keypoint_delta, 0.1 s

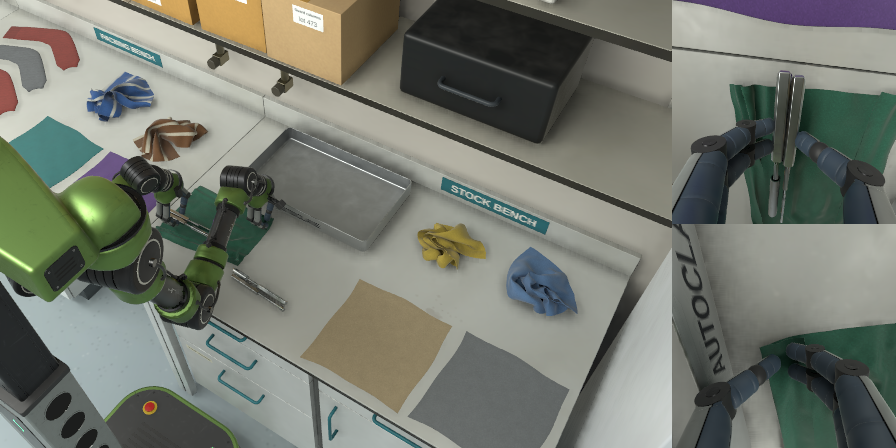R -218 1419 1191, 0 100 0, -54 0 -84, 6, tips 0 -12 145, 12 11 146, -12 11 147. L -458 1392 1186, 0 100 0, 52 0 85, 19, tips 0 19 145, 12 -17 147, -12 -17 146. Base. Camera 1437, -1 77 64, 100 1 0

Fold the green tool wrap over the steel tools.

R500497500515501523486501477t500485500i500514500m500515500 L507500496493499487509499512t500479491i500516493m500517493 B500500500
